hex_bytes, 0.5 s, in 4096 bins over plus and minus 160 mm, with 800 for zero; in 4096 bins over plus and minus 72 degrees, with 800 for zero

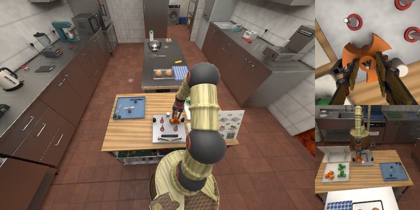R 179 862 547, 0 100 1, -94 0 33, 34. Base. Camera 1792, 0 78 63, 100 0 0

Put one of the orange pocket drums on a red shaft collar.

80E80780A8008008009FE800800800
